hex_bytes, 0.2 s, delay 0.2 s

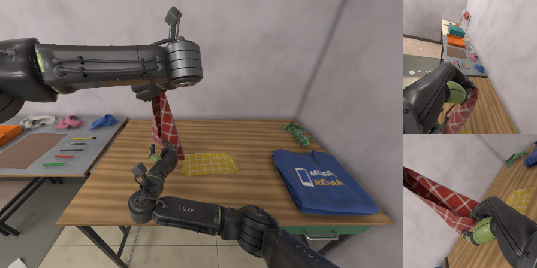R -153 363 429, -50 -1 87, 87 0 50, 14, tips 15 27 124, 15 67 126, 6 43 74, -10 40 66, -21 39 60. L -143 154 467, -3 53 85, 100 0 4, 0, tips 13 -47 123, 22 -49 125, 4 -47 125, -13 -47 122, -27 -49 109. Base. Head 0 36. Camera 1406, 0 59 81, 100 0 0

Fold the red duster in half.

800800800800800800DB1800800800800800800800800800800800800800800800800800800800800800FFF800800800800800800800800800800800800800800800800800800800800
